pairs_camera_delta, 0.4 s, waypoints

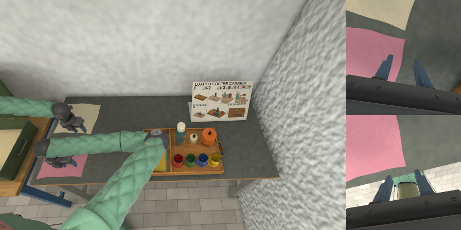R -561 271 943, 4 58 81, 100 -5 -1, 49. L -568 98 1065, 4 58 82, 100 -5 -2, 46. Base. Camera 1902, 3 -58 -82

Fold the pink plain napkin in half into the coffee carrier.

R: position x=-106 y=+23 z=+20 rotation rx=+0.1 ry=-3.2 rz=+2.3 | L: position x=-107 y=+22 z=+21 rotation rx=+0.0 ry=-3.5 rz=+2.4 grip=+3
